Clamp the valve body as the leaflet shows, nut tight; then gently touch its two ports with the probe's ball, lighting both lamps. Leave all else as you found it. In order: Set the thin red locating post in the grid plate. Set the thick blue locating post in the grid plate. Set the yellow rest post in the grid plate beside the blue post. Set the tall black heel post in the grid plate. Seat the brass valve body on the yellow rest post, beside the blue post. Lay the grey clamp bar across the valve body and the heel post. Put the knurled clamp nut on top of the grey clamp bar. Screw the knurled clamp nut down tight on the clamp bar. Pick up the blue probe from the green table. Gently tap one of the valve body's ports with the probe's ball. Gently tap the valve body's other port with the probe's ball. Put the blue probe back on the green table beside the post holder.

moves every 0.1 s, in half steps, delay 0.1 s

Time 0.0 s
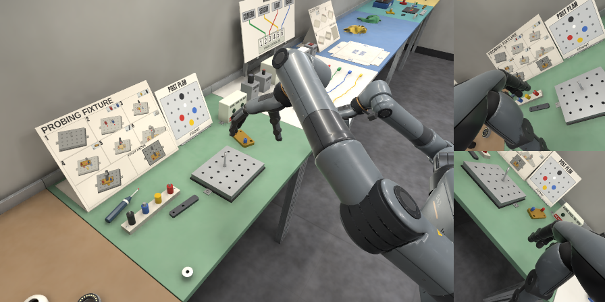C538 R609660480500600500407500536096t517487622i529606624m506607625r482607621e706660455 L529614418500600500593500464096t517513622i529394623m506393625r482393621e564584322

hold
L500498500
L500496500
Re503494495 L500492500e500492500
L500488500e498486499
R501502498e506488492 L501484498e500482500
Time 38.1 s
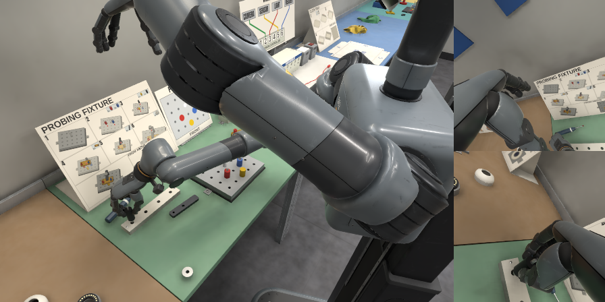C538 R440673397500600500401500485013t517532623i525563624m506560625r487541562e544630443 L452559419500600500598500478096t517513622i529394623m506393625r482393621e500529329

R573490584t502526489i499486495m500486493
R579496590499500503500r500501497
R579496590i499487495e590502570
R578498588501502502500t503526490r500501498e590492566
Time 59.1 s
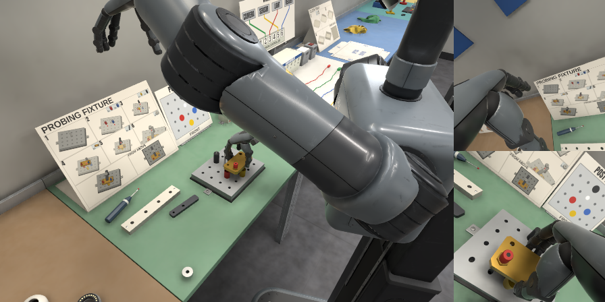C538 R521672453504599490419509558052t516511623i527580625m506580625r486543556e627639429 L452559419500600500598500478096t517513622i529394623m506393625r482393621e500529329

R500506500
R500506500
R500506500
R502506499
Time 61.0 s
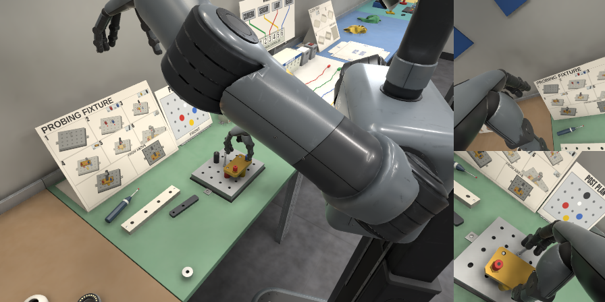C538 R521663453503600491419508559065t517505623i527587625m506587625r487541562e624640430 L452559419500600500598500478096t517513622i529394623m506393625r482393621e500529329

R499500498500494500500t500503500i500498500m500497500r500499503
R489502490501468502500t500509500i499493500m500492500
R479504482501438502500t500502500i500500499m500499500
R474506481501424502500t500508500i500497500m500497500r500500499
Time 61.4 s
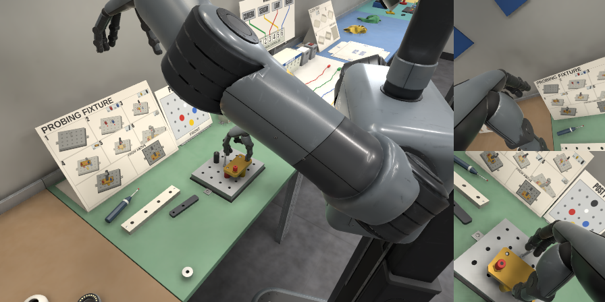C538 R520663452504600492411507545056t517510624i527583625m506582624r487540566e625639432 L452559419500600500598500478096t517513622i529394623m506393625r482393621e500529329

R473506480501422502500t500503500i500496500m500496500r500500501
R473506480502422503500t500504500r500500501
R472506478500422504500t500503500i500495500m500496500
R469506475499422503500t500506500r500500499
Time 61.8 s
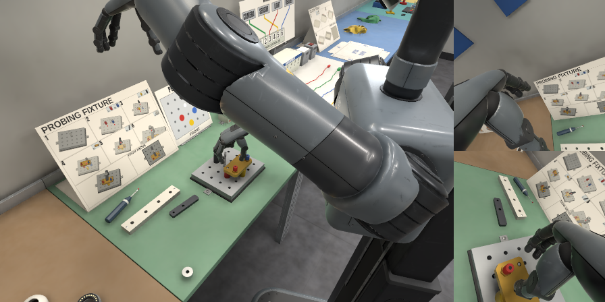C538 R514665448506600497401506488048t517514624i527579625m506579624r487540567e622636449 L452559419500600500598500478096t517513622i529394623m506393625r482393621e500529329

R467506471499422503500t500501500r500501500
R462508470499422503500t500504500i500497500m500497500r500500499
R460510467499422503500t500499500i500499500m500499500r500500501
R458510465498422504500e407494541
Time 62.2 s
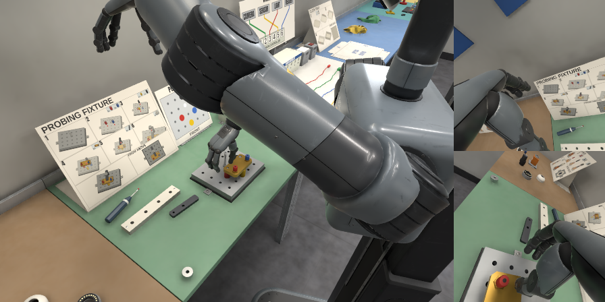C538 R507667441506600501424505436041t517518624i526576625m506576624r487540566e610632465 L452559419500600500598500478096t517513622i529394623m506393625r482393621e500529329

R456508464497422502500i500501500m500501500e400496526
R455508463498422501500e390494518
R453510461499422503500
R451512458497422502500
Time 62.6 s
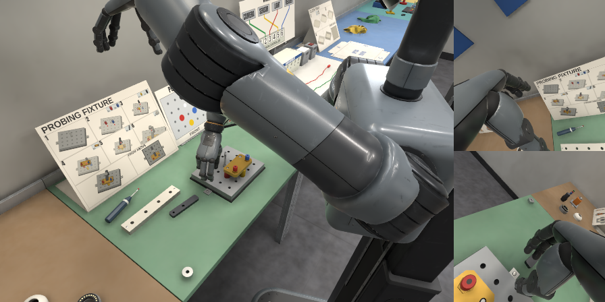C538 R497669434503600503472503404043t517517624i526577625m506577624r487540567e589630471 L452559419500600500598500478096t517513622i529394623m506393625r482393621e500529329

R449512457497424502500
R449512457497424502500
R447512455497424502500
R446512454498424501500
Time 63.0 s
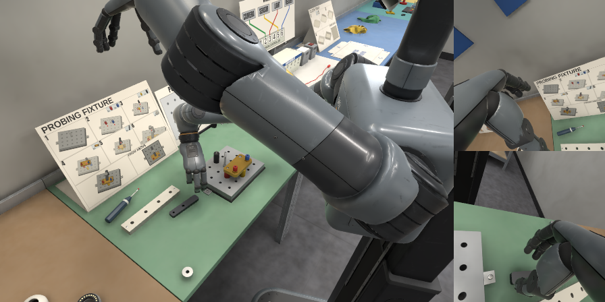C538 R486672425501600501530501405043t517517624i526577625m506577624r487540567e563627469 L452559419500600500598500478096t517513622i529394623m506393625r482393621e500529329

R449512454498426501500
R462520467498444501500e418462458
R476526482499466503500e449472473
R490518492499486503500
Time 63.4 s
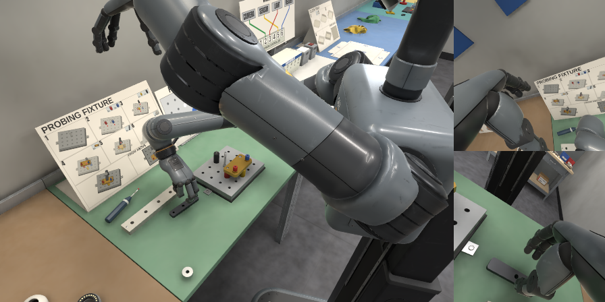C538 R477676417501600500570500429043t517517624i526577625m506577624r487540567e541620458 L452559419500600500598500478096t517513622i529394623m506393625r482393621e500529329

hold
R501500502500500500500
hold
hold
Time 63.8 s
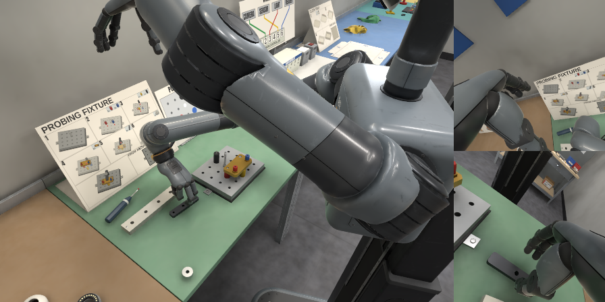C538 R476677416500600500573500432043t517517624i526577625m506577624r487540567e538618456 L452559419500600500598500478096t517513622i529394623m506393625r482393621e500529329

hold
hold
R504522500t500504500i500495500m500496500
R506544498501500502500t500505500i500497500m500498500r500500499
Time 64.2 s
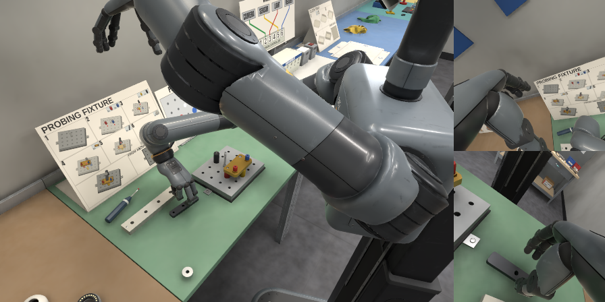C538 R476678416500600500573500431043t517517624i526577625m506577624r487540567e538618456 L452559419500600500598500478096t517513622i529394623m506393625r482393621e500529329

R503550498t500502500
R500542500t500502500i500499500m500499500
R500530500t500508499i500495499m500496499r500500499
R500516500t500504500i500495500m500495500r500500501
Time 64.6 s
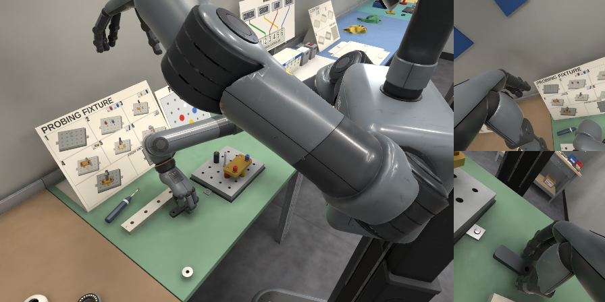C538 R476688416500600500573500431036t517521624i526573625m506574624r487540566e538620453 L452559419500600500598500478096t517513622i529394623m506393625r482393621e500529329

R501508502t500508500i499491500m500491500r500500501
R503506501t500510500i499489500m500489500
Rt500509500i499491500m500492500
Rt501505498i500499499m500500499r500500499
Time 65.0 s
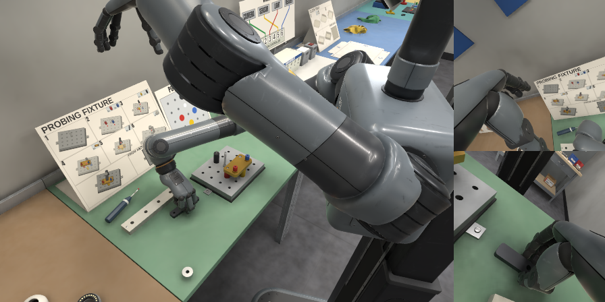C538 R477688416499600500573501432022t517527624i525566625m506565625r487540567e538621453 L452559419500600500598500478096t517513622i529394623m506393625r482393621e500529329

R499506503t501513495i500497498m500497497r500500497
R499492503t502517494i500494497m500494496
R503474505500502500500r500500497
R515452519500518500500t502516495i499490497m500491497r500500497
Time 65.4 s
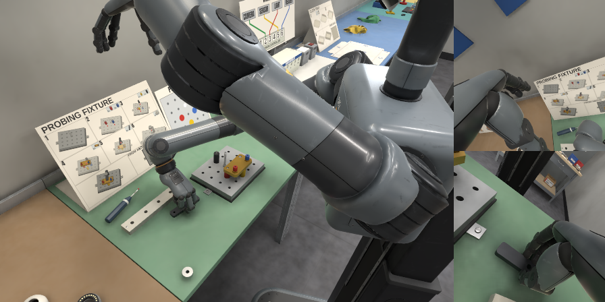C538 R477687416500600500573500431019t517530623i525566624m506566624r487540564e538621453 L452559419500600500598500478096t517513622i529394623m506393625r482393621e500529329

R530440540500538500500r500500497
R546442561500556500500m500491497r500500497
R554452572500566500500r500500497
R556456576500570500500
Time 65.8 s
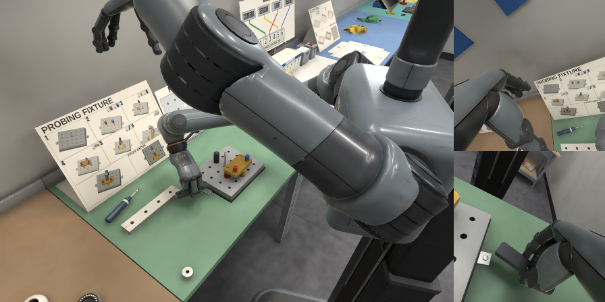C538 R484676426499600501547501412019t517530623i525565624m506565624r487540560e551622466 L452559419500600500598500478096t517513622i529394623m506393625r482393621e500529329

R558456575500570500500r500501497
R556456573499570498500
R557454573497570499500
R557454573500570500500r500501499
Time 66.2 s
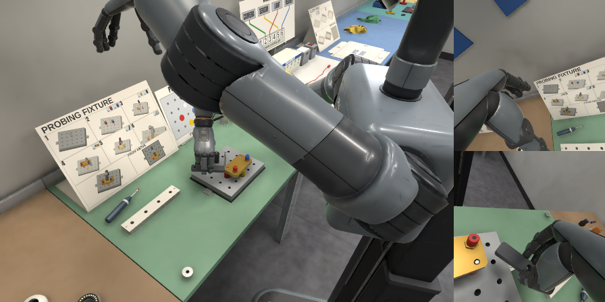C538 R496666442499600501496501400019t517530623i525565624m506565624r487541557e577621479 L452559419500600500598500478096t517513622i529394623m506393625r482393621e500529329

R556458573500568500500
R553468568500564500500
R545482559500556500500
R527508535500534500500
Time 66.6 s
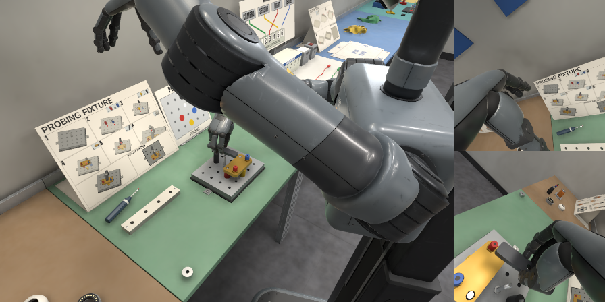C538 R508658457499600501448500414019t517530623i525565624m506565624r486542557e604616483 L452559419500600500598500478096t517513622i529394623m506393625r482393621e500529329

R508530512501512497500
R499528503501502497500
R497514499
hold
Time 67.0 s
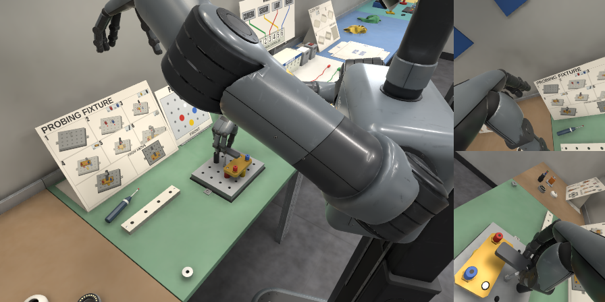C538 R510663460500600501440501420019t517530623i525565624m506565624r486542557e611616480 L452559419500600500598500478096t517513622i529394623m506393625r482393621e500529329

hold
hold
hold
R500500500
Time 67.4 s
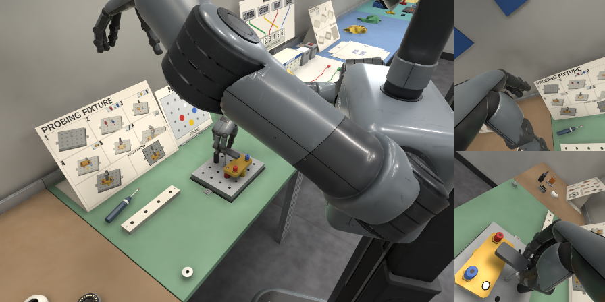C538 R510663460500600501440501420019t517530623i525565624m506565624r486542557e611616480 L452559419500600500598500478096t517513622i529394623m506393625r482393621e500529329

R501502502500496500500
R504504502497492499500
R504506502
R503508501
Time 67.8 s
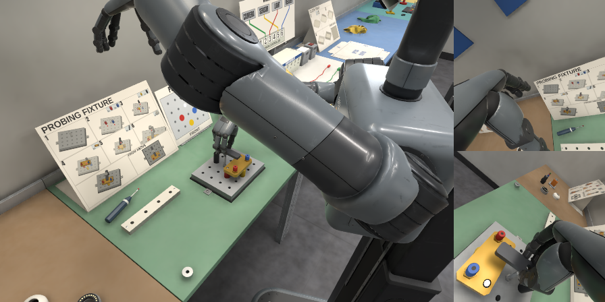C538 R510664461500600500443500418019t517530623i525565624m506565624r486542557e610616480 L452559419500600500598500478096t517513622i529394623m506393625r482393621e500529329

R502510499t501516495r500501500
R500510500
R500508500
R500508500
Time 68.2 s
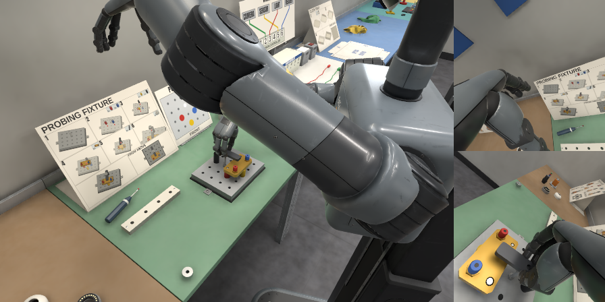C538 R511667461500600500443500418019t517530623i525565624m506565624r486543556e610616480 L452559419500600500598500478096t517513622i529394623m506393625r482393621e500529329

R502508499
R501508497
R499508498
R500508500
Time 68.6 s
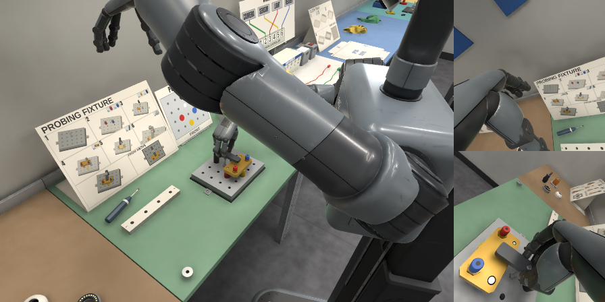C538 R511669461500600500443500418019t517530623i525565624m506565624r486543556e610617480 L452559419500600500598500478096t517513622i529394623m506393625r482393621e500529329

R500508500
R502510499
R500508500
R500508500
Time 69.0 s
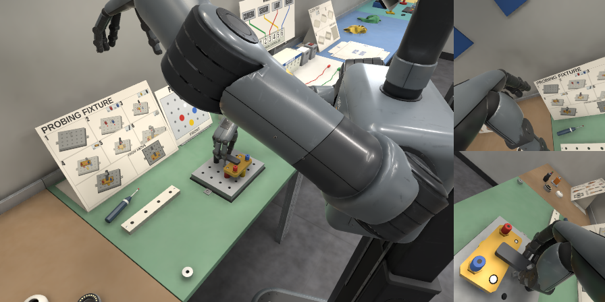C538 R511671461500600500443500418019t517530623i525565624m506565624r486543556e610618479 L452559419500600500598500478096t517513622i529394623m506393625r482393621e500529329

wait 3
Rt501512497i500493499m500493498
R500500500t500504499i500498499m500498499
R500498500t500499500i500501500m500501500
R501496502t500499500
R500490500t500499500i500502500m500502500
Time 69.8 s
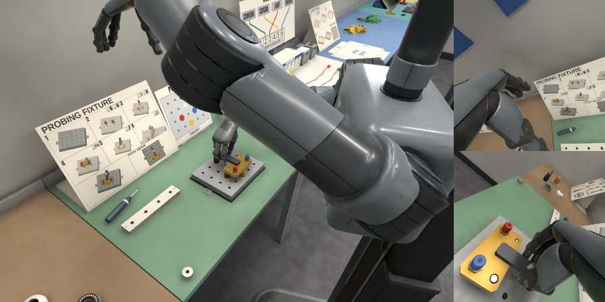C538 R510672461500600500443500418021t516528623i525566624m506566624r486543556e610618479 L452559419500600500598500478096t517513622i529394623m506393625r482393621e500529329

R500480500t500498500i500502500m500502500
R500466500t500495500i500504500m500504500r500499502
R502460499i500504500m500504500r500499505
R502472499t500496500r500499505
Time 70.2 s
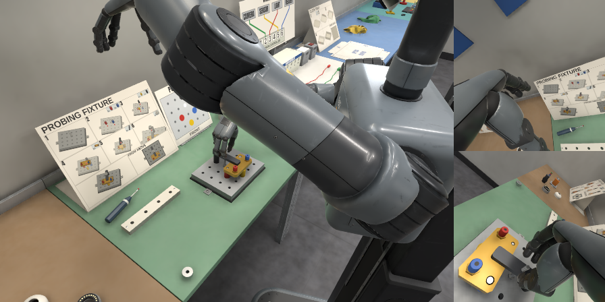C538 R510666461500600500443500418028t516525623i526569624m506569624r486543558e610617480 L452559419500600500598500478096t517513622i529394623m506393625r482393621e500529329

Ri500502500r500499505
Rm500501500r500499505
Rr500499504
R498502494t500496500i500503500m500504500r500499503
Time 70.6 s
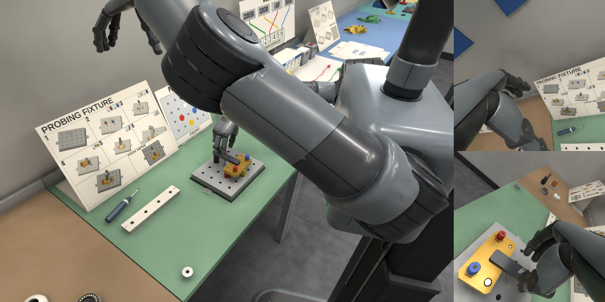C538 R511664461500600500443500418033t516522623i526572624m506572624r487541565e610616481 L452559419500600500598500478096t517513622i529394623m506393625r482393621e500529329

R491504463500498500500t500493500i501506500m500507500
R482508428
R474510400501496502500
R470514384500494500500
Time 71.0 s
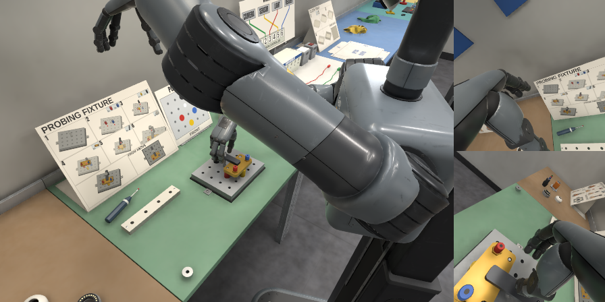C538 R508665450500600500444500417045t516516623i526577624m506578624r487540567e608617480 L452559419500600500598500478096t517513622i529394623m506393625r482393621e500529329

R469514377500494500500
R468514376498494501500e443546470
R468514376e439550461
R468514373499496503500e436548456
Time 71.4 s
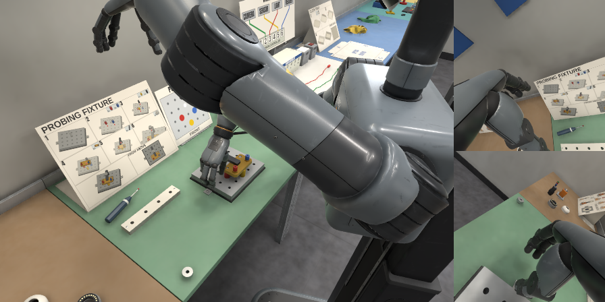C538 R501669424501600500448500415046t516515623i526578624m506579624r487540567e597625476 L452559419500600500598500478096t517513622i529394623m506393625r482393621e500529329

R469514375501494502500e434544450
R470514376500494500500
R469514375498494501500
R469516375498494501500
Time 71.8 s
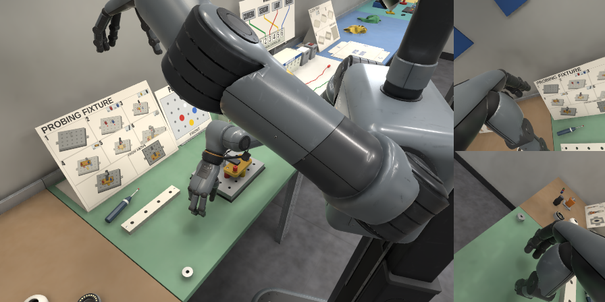C538 R495672397501600500451501413046t516515623i526578624m506579624r487540567e582635465 L452559419500600500598500478096t517513622i529394623m506393625r482393621e500529329

R469516377498496501500
R469514377498496501500
R474512389499494503500
R477512401e455508429
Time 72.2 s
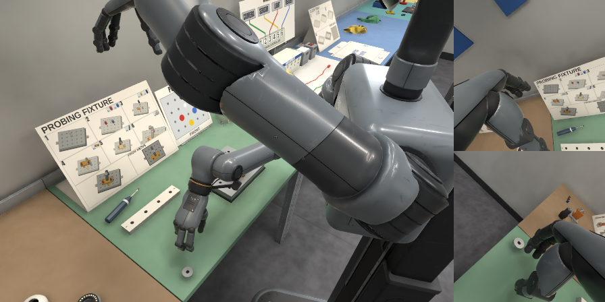C538 R488675370501600500455500411046t516515623i526578624m506579624r487540567e566640450 L452559419500600500598500478096t517513622i529394623m506393625r482393621e500529329

R480510425498498501500
R487506447498498501500
R494504473
R497502492500500500500
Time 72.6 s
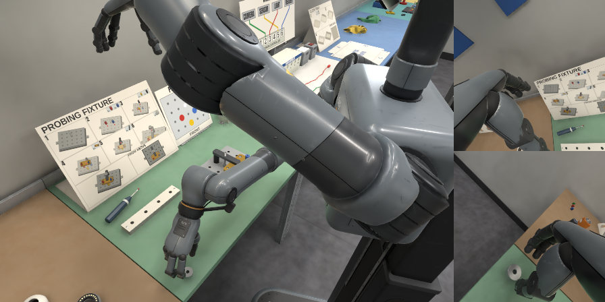C538 R484677355500600500457500410046t516515623i526578624m506579624r487540567e558640438 L452559419500600500598500478096t517513622i529394623m506393625r482393621e500529329

hold
hold
hold
hold
R502520503t501501500m500499500
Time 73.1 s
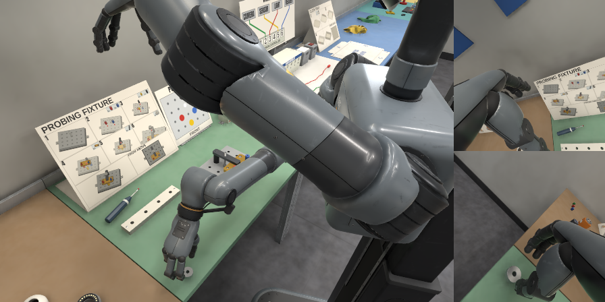C538 R484677355500600500457500410046t516515623i526578624m506579624r487540567e557640437 L452559419500600500598500478096t517513622i529394623m506393625r482393621e500529329

R506540506t501508500i500497500m500497500r500500499
R506546506t500503500i500498500m500499500r500500501
R503538501498500501500t500503500m500499500r500500501
R500526500t501510498i500495499m500495499r500500498
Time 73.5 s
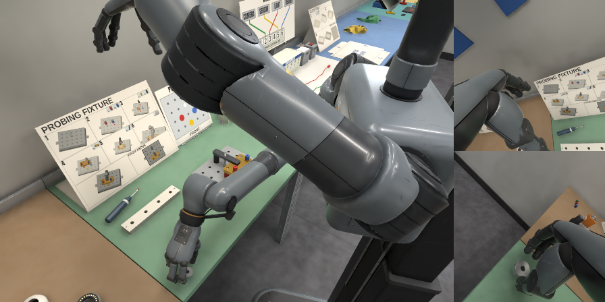C538 R485684356500600500457500410040t517520623i526576624m506577624r487540567e559641438 L452559419500600500598500478096t517513622i529394623m506393625r482393621e500529329

R500516500t500503500i500496500m500496500r500500499
R500508500t500507501i499491501m500491501
Rt499495501i499490501m500490501r500500501
Ri499489500m500489500
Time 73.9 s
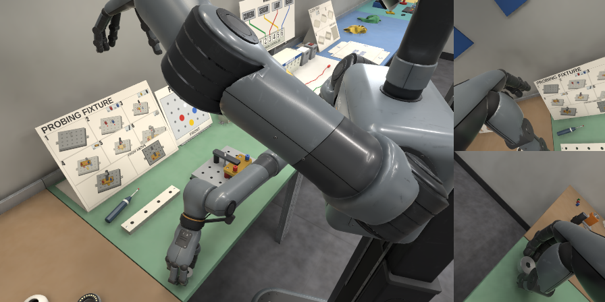C538 R485688356500600500457500410027t517525623i526569625m506570625r487540566e560641437 L452559419500600500598500478096t517513622i529394623m506393625r482393621e500529329

Rt500504499i500497499m500499499
Rt501515497i500497498m500499498r500500497
Rt501516497
R500496500i500494498m500496498r500500497
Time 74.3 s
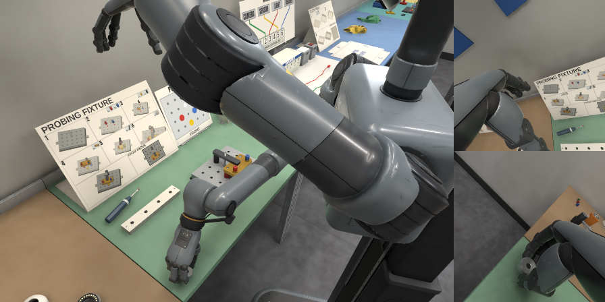C538 R485688356500600500457500410023t517525623i525565625m506565624r487540566e560641437 L452559419500600500598500478096t517513622i529394623m506393625r482393621e500529329

R501480502t502513497i499491497m500494498r500500497
R504466509t502516496i499489497m500492497r500500497
R511464547i499490497r500500497
R521468589t503519495i499488497m500491497r500500497
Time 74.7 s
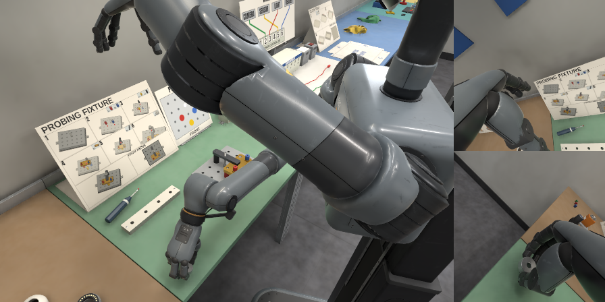C538 R485683358500600500457499410021t516527623i525565624m506565623r487540561e560641439 L452559419500600500598500478096t517513622i529394623m506393625r482393621e500529329

R526472614t503522493i499487496m500490496
R528472622500498500500t503524492i499486496m500489496r500501498
R530474624t503526491i499485495e556478576
R528474622r500501499e557474570
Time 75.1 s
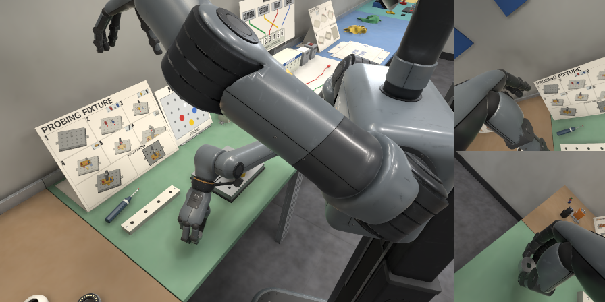C538 R491677382499600499457499410021t516527623i525565624m506564623r487541558e569639455 L452559419500600500598500478096t517513622i529394623m506393625r482393621e500529329

R527474620r500501499e556466569
R529472622e555458567
R530472624502498499500e556454561
R528474622e553452554
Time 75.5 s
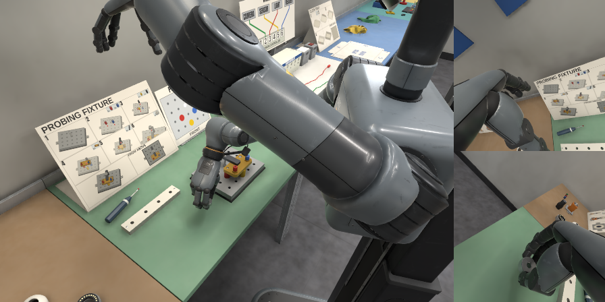C538 R496672405499600499457499410020t516528623i525565624m506565624r487542557e583632470 L452559419500600500598500478096t517513622i529394623m506393625r482393621e500529329

R528474622e552450547
R527472623e550450541
R528472625501498497500e548450534
R527474620
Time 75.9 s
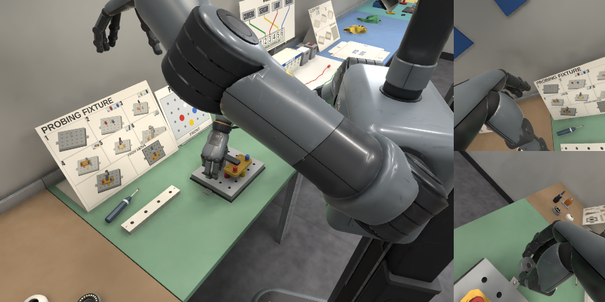C538 R503665434499600500458499409020t516528623i525565624m506565624r487542557e595621480 L452559419500600500598500478096t517513622i529394623m506393625r482393621e500530329

R528476613
R524480601
R516494573
R508510542
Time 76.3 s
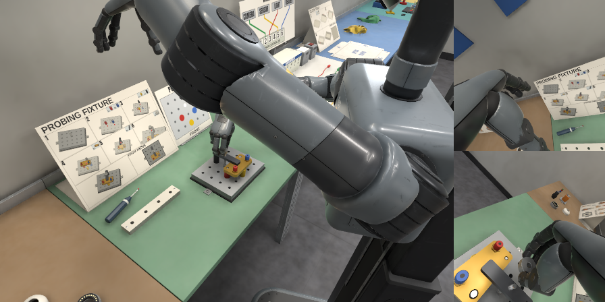C538 R508660457500600500459499409020t516528623i525565624m506565624r487542557e603613484 L452559419500600500598500478096t517513622i529394623m506393625r482393621e500529329

R503512519
R500506507t505526491m500488495r500501499
R501502502
hold
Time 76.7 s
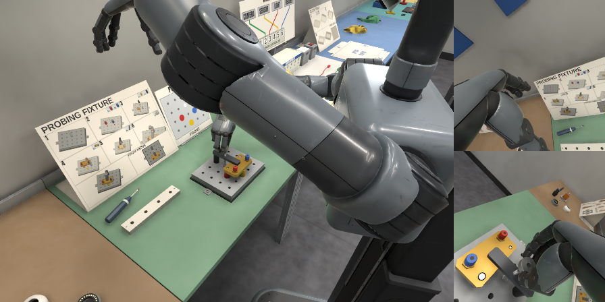C538 R509662461500600500459500409020t516528623i525565624m506565624r486542557e604612485 L452559419500600500598500478096t517513622i529394623m506393625r482393621e500529329

hold
hold
R500500500
R501504502498500497500
R504508502
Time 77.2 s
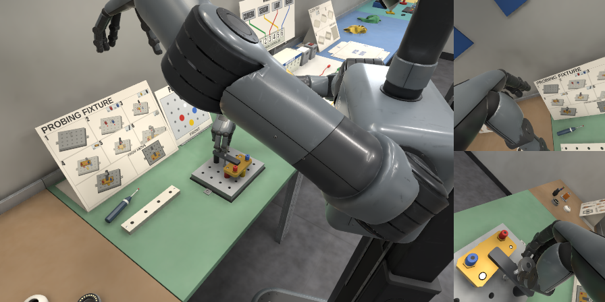C538 R509663461500600500459500409020t517527623i525565624m506564623r486543556e604612485 L452559419500600500598500478096t517513622i529394623m506393625r482393621e500529329

R503510501500500496500
R503510501
R500508500500500500500
R500510500
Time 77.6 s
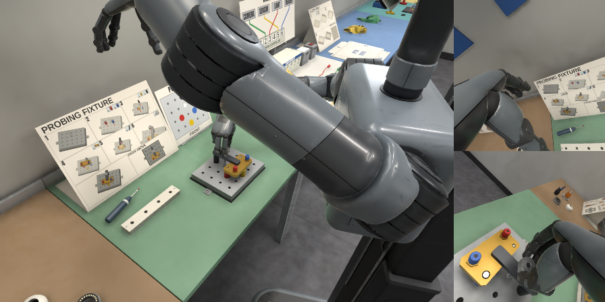C538 R510665461503600499459500409020t517527623i525565624m506564623r486543556e603612485 L452559419500600500598500478096t517513622i529394623m506393625r482393621e500529329

R500510500
R500508500
R500508500
R500506500
